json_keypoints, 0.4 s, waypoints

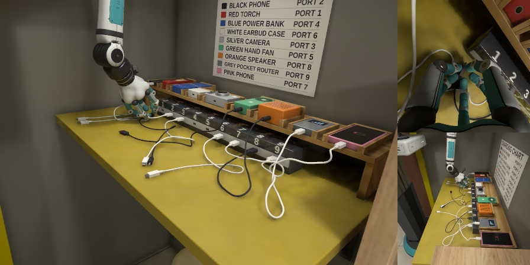R 516 162 29, 60 13 -79, -3 -98 -19, 22, tips 0 -20 146, 19 -6 145, 11 15 146, -11 15 145, -19 -6 145. Base. Camera 27 -681 300, 62 71 -34, 77 -64 5
{"arm": {"points": [444.2, 146.3, 123.7, 517.1, 183.3, 33.4, 515.7, 141.7, 25.2], "thumb": [0.0, -19.8, 145.9], "index": [18.8, -5.9, 145.4], "middle": [11.5, 15.4, 145.6], "ring": [-11.0, 15.0, 145.5], "little": [-18.9, -6.3, 145.3]}, "base": [0.0, 0.0, 0.000]}

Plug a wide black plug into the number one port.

{"arm": {"points": [438.5, 145.7, 115.7, 511.3, 179.5, 24.7, 510.2, 144.4, 17.8], "thumb": [0.0, -15.4, 146.0], "index": [16.2, -5.3, 147.0], "middle": [9.5, 13.1, 147.0], "ring": [-9.0, 12.7, 147.0], "little": [-15.7, -5.2, 146.0]}, "base": [0.0, -0.4, 0.000]}
